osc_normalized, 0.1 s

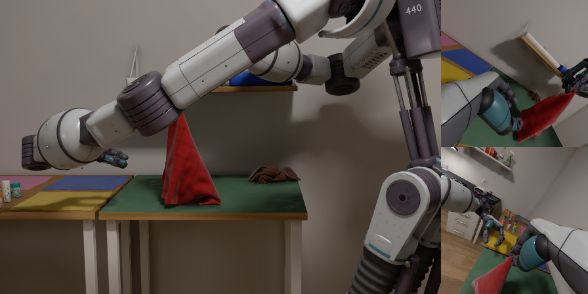R 625 143 1047, 14 17 -97, 82 54 21, 0, tips 19 51 153, 30 63 155, 6 60 154. L 701 296 904, -57 -76 -31, -80 60 0, 35, tips 21 -30 153, 30 -85 155, 6 -86 155. Base. Camera -784 1398 1202, 69 -71 -14, -72 -70 -1

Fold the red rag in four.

[-0.008, -0.018, 0.031, -0.009, -0.010, -0.001, 1.00, 0.000, 0.000, 0.000, 0.000, 0.000, 0.000, 0.000, 0.000, 0.000, 0.000, 0.000, 0.000, 0.000, 0.000, 0.000, 0.42, 0.000, 0.000, 0.000, 0.000, 0.000, 0.000, 0.000, 0.000, 0.000, 0.000, 0.000, 0.000]
